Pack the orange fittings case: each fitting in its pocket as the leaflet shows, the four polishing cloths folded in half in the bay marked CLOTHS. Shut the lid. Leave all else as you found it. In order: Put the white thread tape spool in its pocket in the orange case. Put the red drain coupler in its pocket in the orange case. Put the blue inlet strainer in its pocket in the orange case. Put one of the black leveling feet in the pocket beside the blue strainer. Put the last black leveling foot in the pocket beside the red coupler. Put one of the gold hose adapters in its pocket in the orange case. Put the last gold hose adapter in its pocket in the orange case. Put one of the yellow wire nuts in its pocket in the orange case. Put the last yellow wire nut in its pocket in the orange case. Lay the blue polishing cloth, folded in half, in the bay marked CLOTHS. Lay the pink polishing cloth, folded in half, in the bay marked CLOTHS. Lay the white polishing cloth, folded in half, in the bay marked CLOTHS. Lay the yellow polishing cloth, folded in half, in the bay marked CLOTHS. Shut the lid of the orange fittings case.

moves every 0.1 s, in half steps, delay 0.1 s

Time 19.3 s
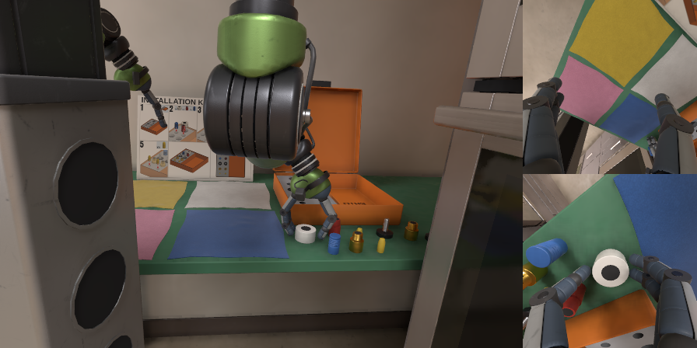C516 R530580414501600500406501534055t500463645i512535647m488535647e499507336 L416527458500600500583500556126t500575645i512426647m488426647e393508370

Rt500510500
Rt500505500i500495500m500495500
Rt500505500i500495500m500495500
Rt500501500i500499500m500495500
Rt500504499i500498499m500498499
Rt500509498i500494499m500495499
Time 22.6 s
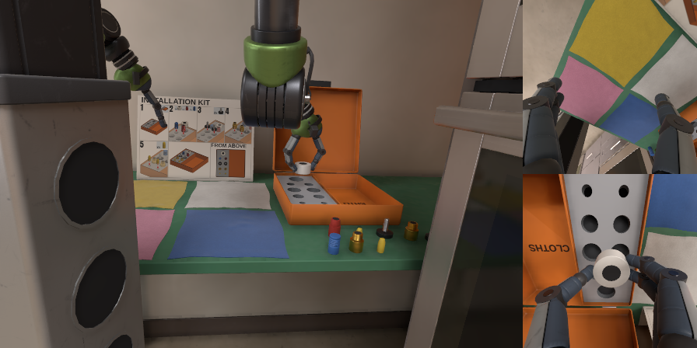C516 R534554475500600500403500474040t500472645i512530646m488529646e505502382 L416528458500600500583500556126t500575645i512426647m488426647e393508369

R502498590502478499500
R502502584503480501500
R499506577503482501500
R498512568501486502500
R497516560500488500500
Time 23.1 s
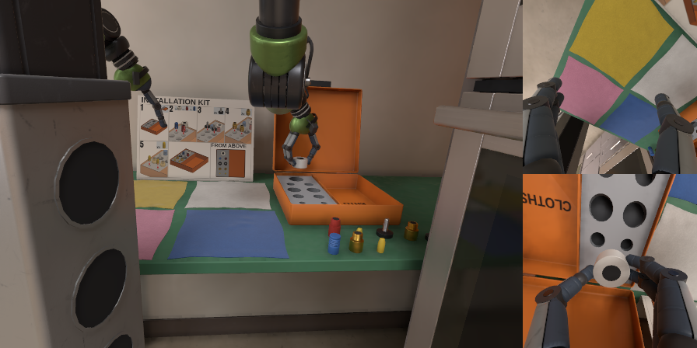C516 R534555491500600500408500462040t500472645i512530646m488529646e507495398 L416528458500600500583500556126t500575645i512426647m488426647e393508369

R498516549502490499500
R498510532
hold
hold
hold
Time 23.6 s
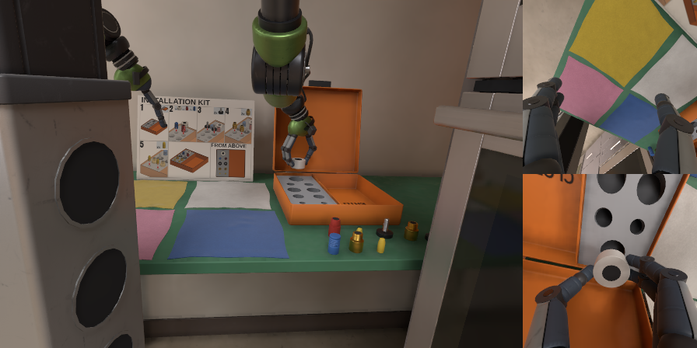C516 R534558498500600501409500458040t500472645i512530646m488529646e508490404 L416528458500600500583500556126t500575645i512426647m488426647e393508369

hold
hold
hold
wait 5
R499516496
R498532494
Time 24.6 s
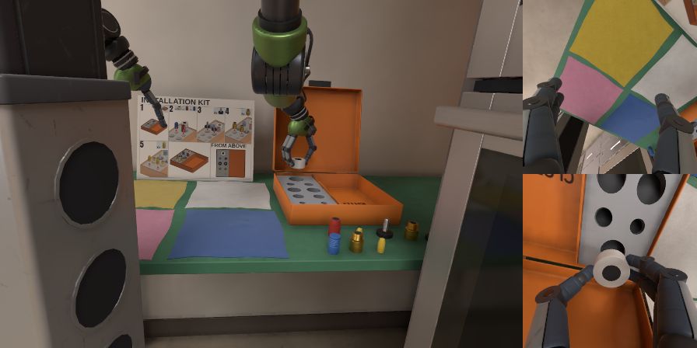C516 R534558498500600501409500458040t500472645i512530646m488529646e508490404 L416527458500600500583500556126t500575645i512426647m488426647e393508369

R497546492
R497544492
R497532492
hold
hold
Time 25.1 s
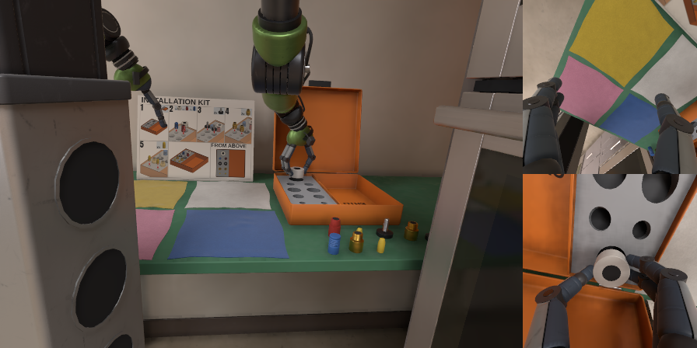C516 R533566497500600501409500458040t500472645i512530646m488529646e508490405 L416528458500600500583500556126t500575645i512426647m488426647e393508369

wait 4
R502498499
hold
R501496497
hold
hold
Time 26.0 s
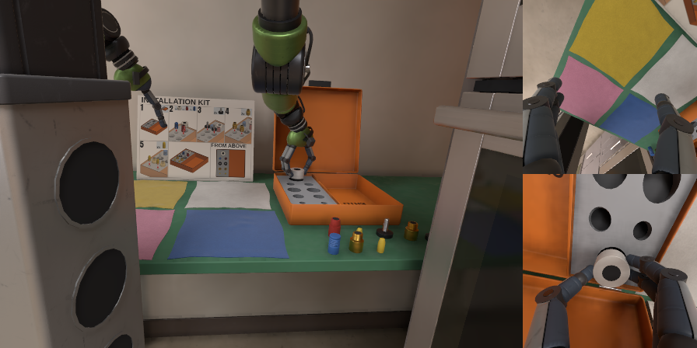C516 R533566497500600501409500458040t500472645i512530646m488529646e508490405 L416528458500600500583500556126t500575645i512426647m488426647e393508369

hold
hold
R499502498
R499506498
R499508498
R499508498
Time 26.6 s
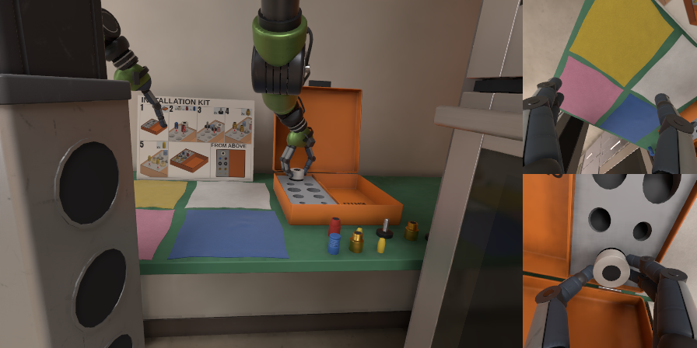C516 R533567497500600501409500458040t500472645i512530646m488529646e508490405 L416528458500600500583500556126t500575645i512426647m488426647e393508369

R499508498
R499508498
R499508498
R499508498
hold
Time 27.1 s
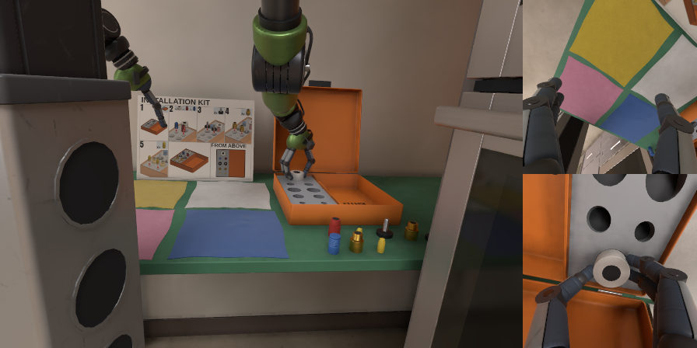C516 R533569497500600501409500458040t500472645i512530646m488529646e508489406 L416528458500600500583500556126t500575645i512426647m488426647e393508369

hold
R499498498
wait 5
Rt500507498i500494499m500495499
Rt500501500i500499500m500499500
Rt500499500i500501500m500501500
Rt500498500i500503500m500503500
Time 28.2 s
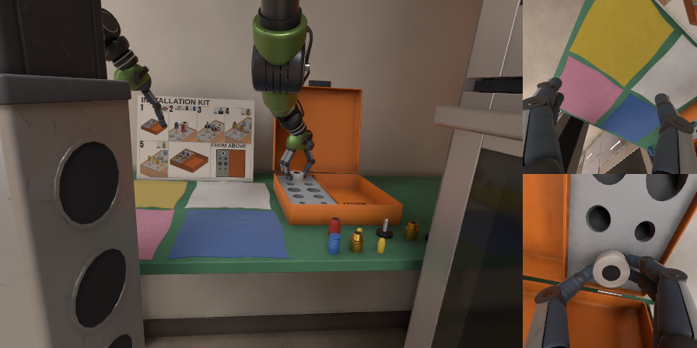C516 R533569497500600501409500458041t500471645i512530646m488529646e508489406 L416527458500600500583500556126t500575645i512426647m488426647e393508369

Rt500497500i500504500m500504500
Rt500497500i500505500m500504500
Ri500505500
Ri500505500
Ri500504500
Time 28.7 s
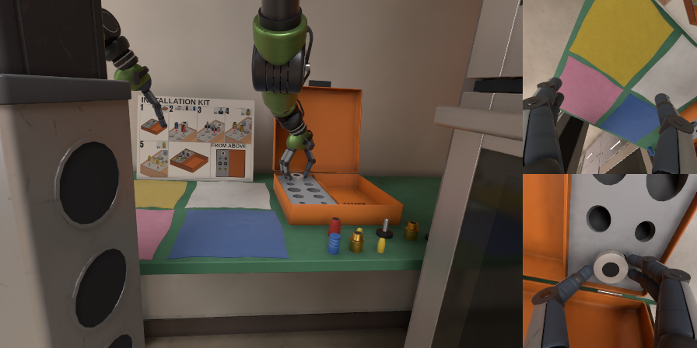C516 R533569497500600501409500458049t500467645i512534646m488533646e508489406 L416528458500600500583500556126t500575645i512426647m488426647e393508369

hold
R501494497t500498500i500503501
R501488496t500497500i500503501m500501500
R501476496i500501500
R499464496i500498500
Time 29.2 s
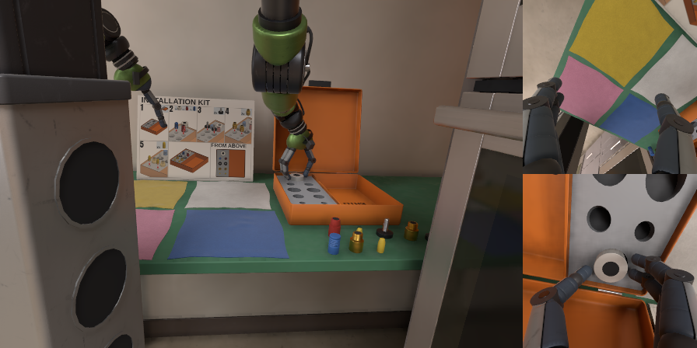C516 R533568497500600501409500458054t500465645i512538647m488534646e508490405 L416528458500600500583500556126t500575645i512426647m488426647e393508369

R499454498i500497500
R499452498
R500460500
R499474498
R499488498
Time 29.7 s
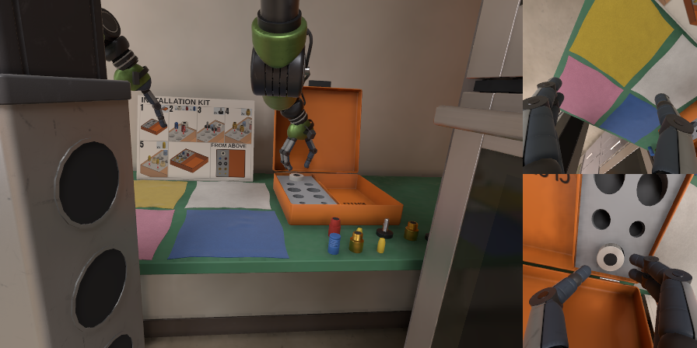C516 R533559497500600501409501458053t500464645i512535647m488534646e507491403 L416527458500600500583500556126t500575645i512426647m488426647e393508369

hold
hold
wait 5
R503490484t500505501i500495500m500496501
R508482468498502501500
R512476449t500501500i500498500m500499500
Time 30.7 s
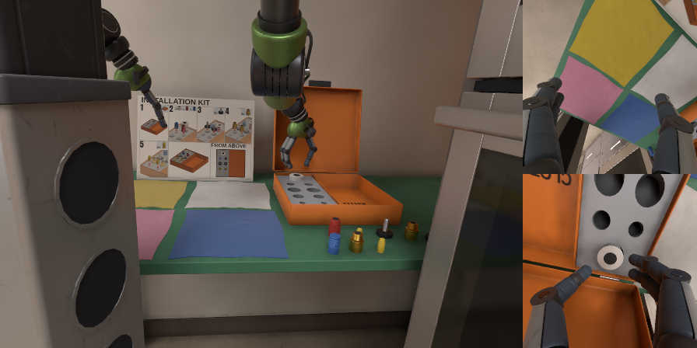C516 R534558495500600501409500458047t500468646i512532647m488532647e507492401 L416528458500600500583500556126t500575645i512426647m488426647e393508369

R513476439497504499500t500506498i500494499m500495499
R514484430t500501500i500498500m500499500
R516492423497504499500i500499500m500499500
R517498416498504501500
R517500409500504500500t500499500
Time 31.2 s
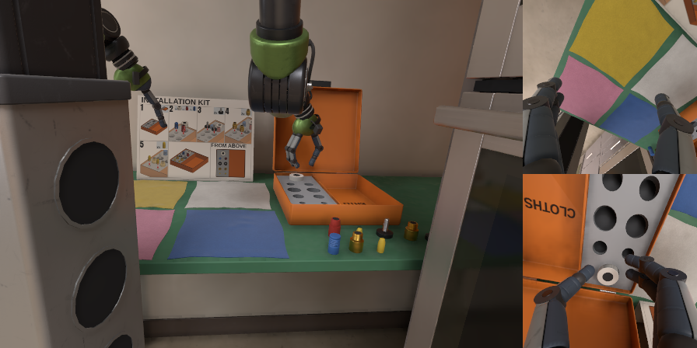C516 R537555481500600500408500460043t500469646i512529647m488530646e507500388 L416527457500600500583500556126t500575645i512426647m488426647e393508369

R517500403500504500500
R519500396500504500500
R520500392
R521500389498504501500
R521500389500506500500
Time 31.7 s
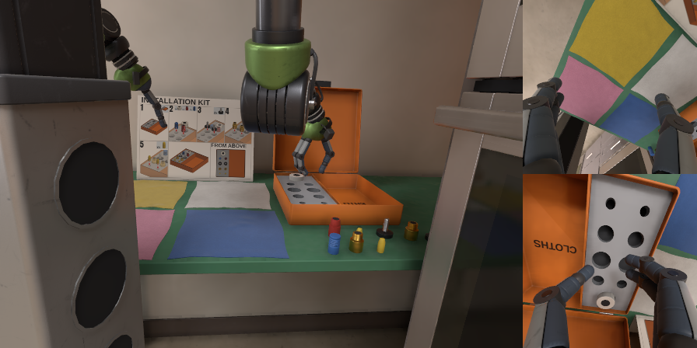C516 R541555459500600500407500463044t500469646i512530647m488530646e505506368 L416527457500600500583500556126t500575645i512426647m488426647e393508369

R520500392
R519502396500504500500
R519502400498504501500
R517502407
R517504414499504498500
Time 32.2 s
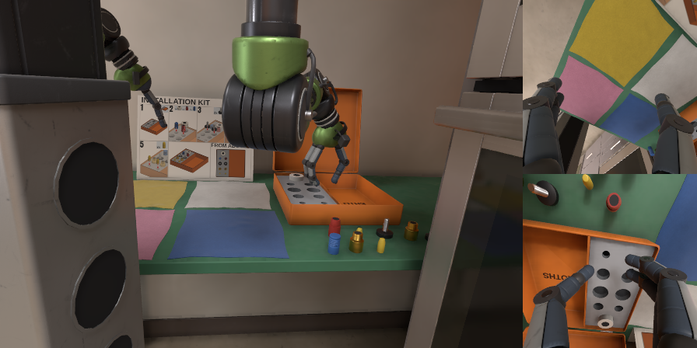C516 R545556438500600500406500466044t500469646i512530647m488530646e501508350 L416527457500600500583500556126t500575645i512426647m488426647e393508370

R513506421499504498500
R514510430
R513524439500504500500
R511538447
R510548456
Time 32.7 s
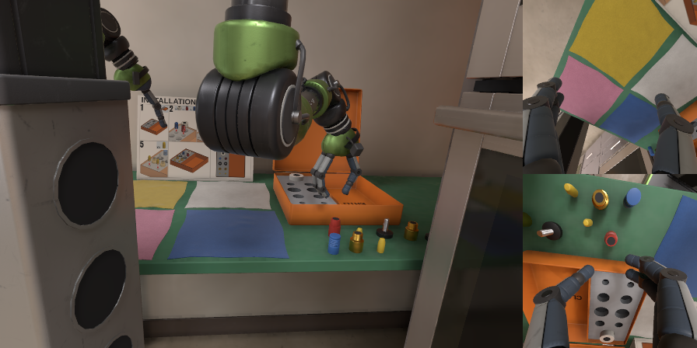C516 R548559423500600500405500468044t500469646i512530647m488530646e496507339 L416527457500600500583500556126t500575645i512426647m488426647e393508370

R508550463500502500500
R507544477
R502540487
R501538496
R499540498
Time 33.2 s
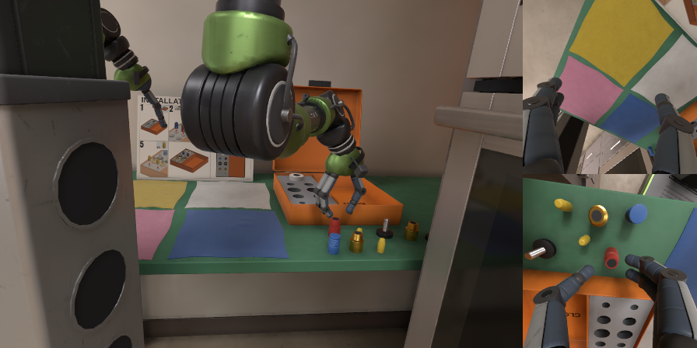C516 R549569419500600500405500469044t500469646i512530647m488530646e494507336 L416527458500600500583500556126t500575645i512426647m488426647e393508370

R500538500
R499534498
R499522498
hold
hold
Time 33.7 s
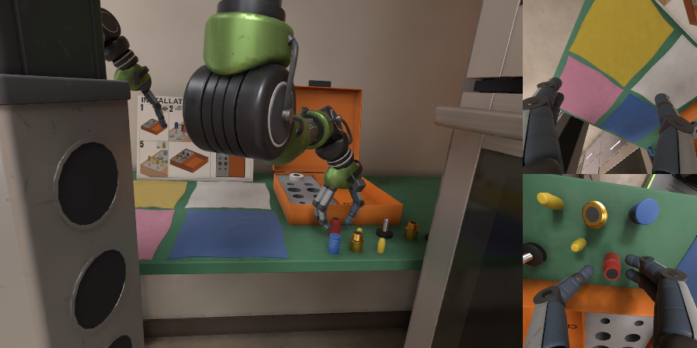C516 R549575419500600500405500469044t500469646i512530647m488530646e495507337 L416527458500600500583500556126t500575645i512426647m488426647e393508370

hold
R499500498t500504500i500496500m500496500
Rt500512500i500488500m500488500
R499502498t500512500i500488500m500488500
Rt500512500i500488500m500488500
Rt500502499i500498499m500498499
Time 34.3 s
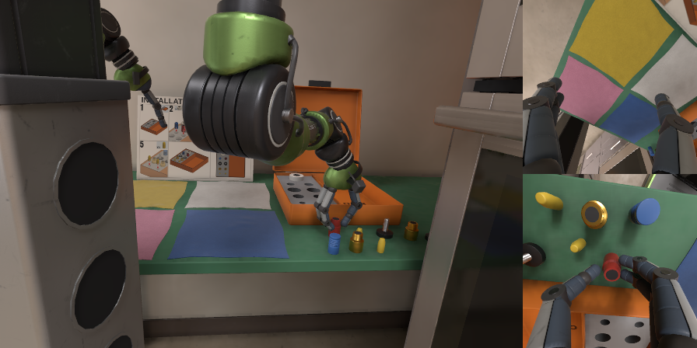C516 R549576419500600500405500469021t500481646i512518647m488519647e495507337 L416528458500600500583500556126t500575645i512426647m488426647e393508370

Rt500505498i500497499m500497499
Rt500509496i500494497m500494497
Rt500510496i500493497m500492497
R500488500t500508497i500493498m500493498
R497472499t500502500i500497500m500496500
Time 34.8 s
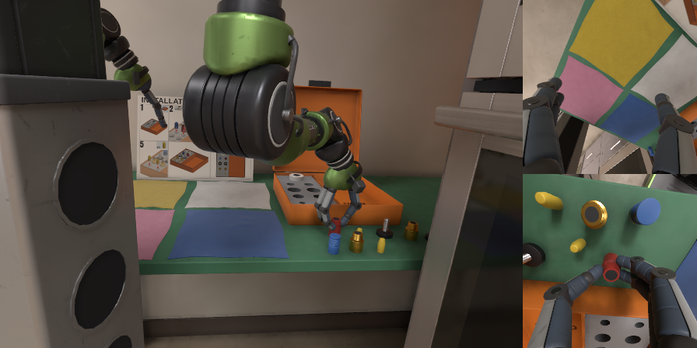C516 R549575419500600500405500469014t500485644i512516645m488517645e495507337 L416527458500600500583500556126t500575645i512426647m488426647e393508370

R497454499m500498500
R499442498t500502500i500497499m500497499
R501432502t500505499i500496499m500496499
R498424507t500506498m500495499
R496420520t500506498i500495499
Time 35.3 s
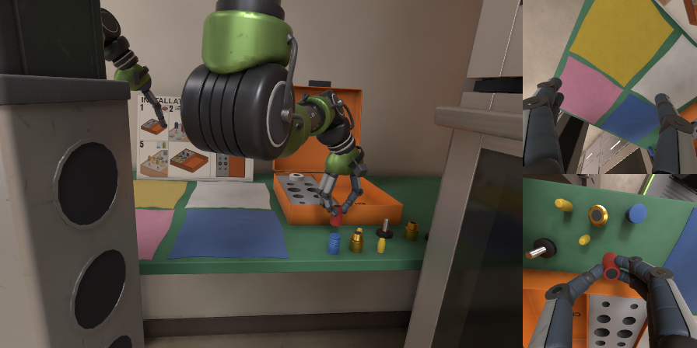C516 R549564419500600500405500469014t500485644i512515646m488516646e495507336 L416527458500600500583500556126t500575645i512426647m488426647e393508370

R494420538t500507498i500494498m500493498
R494436555t500508497i500493497m500492497
R493460566
R492484575i500492497
R491496584
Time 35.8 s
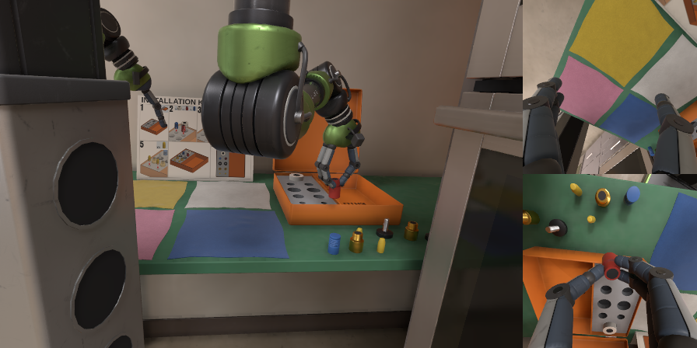C516 R548552431500600500405500469013t500485644i512515646m488516646e500508346 L416528458500600500583500556126t500575645i512426647m488426647e393508370

R488498593500500500500
R488498599
R487498604
R489498608
R488498606
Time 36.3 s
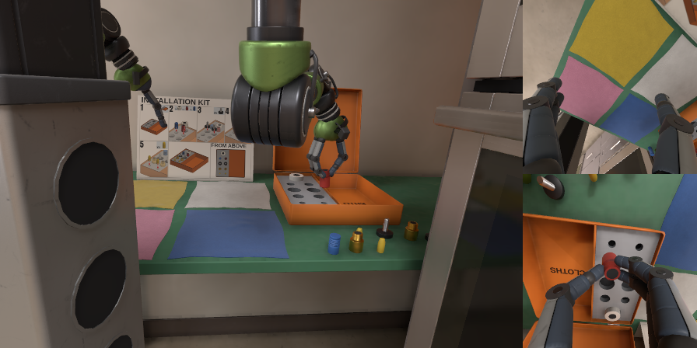C516 R546552452500600499405500469013t500485644i512515646m488516646e505507364 L416527458500600500583500556126t500575645i512426647m488426647e393508370

R487498604
R489498597
R489498591
R489500580
R491502571
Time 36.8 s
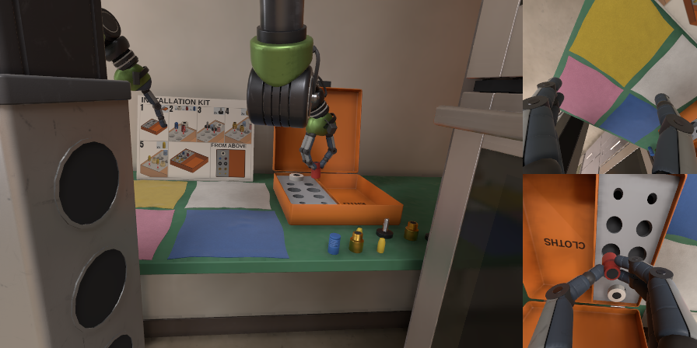C516 R543552473500600499405500469013t500485644i512515646m488516646e508502383 L416528458500600500583500556126t500575645i512426647m488426647e393508369

R491510560
R494518551
R495520535
R498512520
R498504507
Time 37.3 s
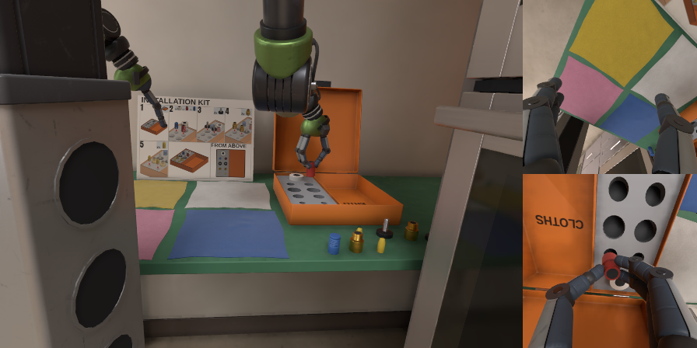C516 R542556483500600499405500469013t500485644i512515646m488516646e509497393 L416528458500600500583500556126t500575645i512426647m488426647e393508369

hold
hold
hold
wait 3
Rt500507498m500491497
hold
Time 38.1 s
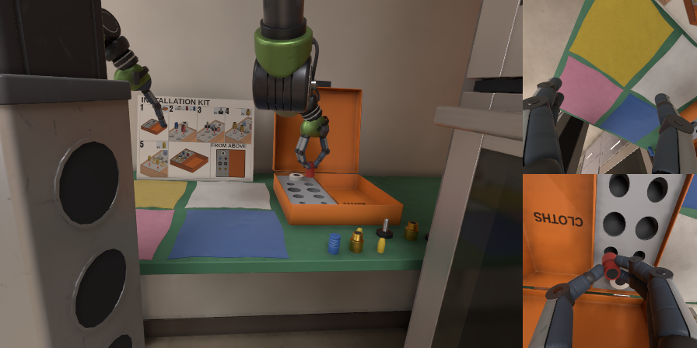C516 R542556483500600500405500469013t500485644i512515646m488516646e509497393 L416528458500600500583500556126t500575645i512426647m488426647e393508369

hold
R501508497499500503500
R502518499496500506500
R504528499494500508500
R504528499494500508500
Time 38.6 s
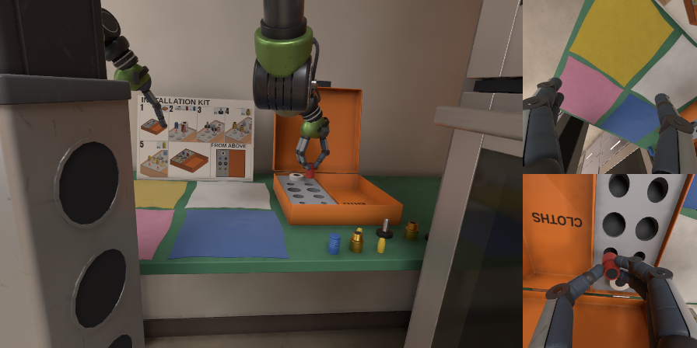C516 R542558483498600498405498469013t500485645i512514646m488515646e510496394 L416527457500600500583500556126t500575645i512426647m488426647e393508369

R503520497496500508500
R501510497
hold
hold
hold
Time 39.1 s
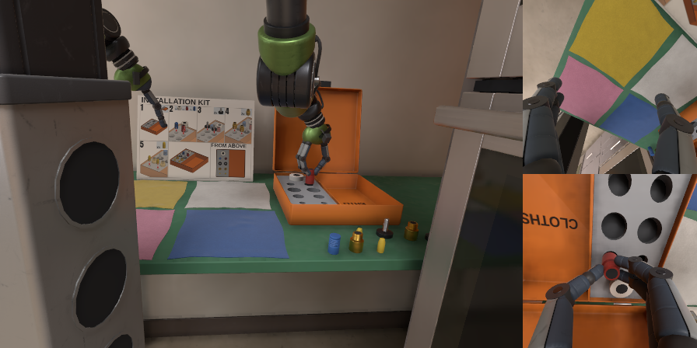C516 R543561483494600496405493469013t500485645i512514646m488515646e511496396 L416527457500600500583500556126t500575645i512426647m488426647e393508369

hold
R497502499502500499500
R497506499
R497508499
R499508498
R499506498
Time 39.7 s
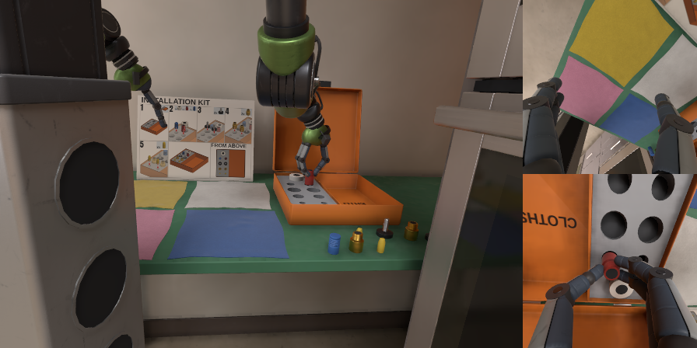C516 R542563483494600497405494469013t500485645i512514646m488515646e511496395 L416527458500600500583500556126t500575645i512426647m488426647e393508369

R499508498
R499506498
R499508498
R499506498
R499508498
